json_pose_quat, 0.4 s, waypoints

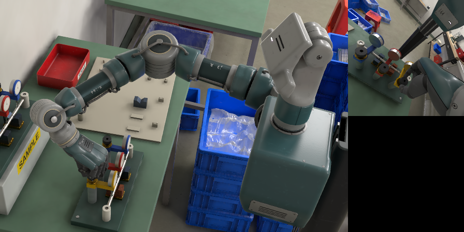R 494 35 130, 0 1 -100, -99 -15 0, 11, tips 15 27 124, 15 63 125, 6 44 64, -10 41 57, -22 40 52. Base. Camera 115 884 1183, 16 -73 -67, -95 -29 10
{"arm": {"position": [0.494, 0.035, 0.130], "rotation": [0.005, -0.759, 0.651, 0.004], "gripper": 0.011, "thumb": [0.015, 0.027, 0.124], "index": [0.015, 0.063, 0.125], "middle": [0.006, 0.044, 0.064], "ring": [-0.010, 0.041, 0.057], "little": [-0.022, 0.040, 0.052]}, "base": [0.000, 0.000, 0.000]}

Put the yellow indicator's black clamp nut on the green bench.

{"arm": {"position": [0.492, 0.033, 0.130], "rotation": [0.002, -0.967, 0.255, 0.000], "gripper": 0.000, "thumb": [0.016, 0.041, 0.121], "index": [0.017, 0.051, 0.122], "middle": [0.006, 0.045, 0.063], "ring": [-0.010, 0.042, 0.056], "little": [-0.021, 0.041, 0.051]}}
